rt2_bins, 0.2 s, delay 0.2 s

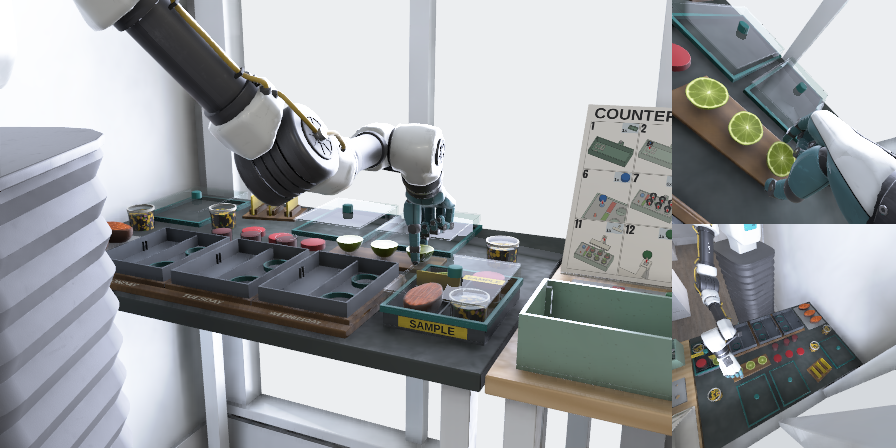R 513 -517 32, 0 0 -100, 99 -17 0, 38, tips 15 10 125, 15 83 125, 6 44 74, -10 40 66, -21 39 59. Base. Camera -706 -540 439, 95 13 -28, 13 -99 -2

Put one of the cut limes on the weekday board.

0 128 128 128 128 128 128 174 128 130 128 128 126 128 128 128 128 128 128 128 128 128 128 128 128 128
